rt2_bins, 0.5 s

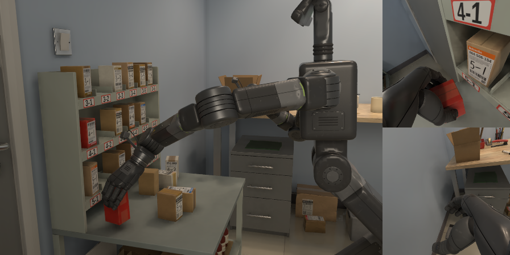R 449 -422 961, 76 0 -64, 0 -100 0, 75, tips 15 2 125, 21 92 125, 4 92 125, -13 92 121, -28 94 108. L 640 357 798, 34 -12 -93, -28 -96 2, 46, tips 16 -13 124, 21 -74 126, 4 -74 125, -13 -74 122, -27 -88 109. Base. Camera 96 1294 1237, 28 -94 -19, -96 -29 -1

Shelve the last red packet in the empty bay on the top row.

0 128 128 128 128 128 128 54 128 128 128 128 128 128 128 128 128 128 128 128 128 128 128 102 121 144 117 141 57 173 128 128 128 128 128 128 128 128 128 128 128 128 128 129 128 128 128 128
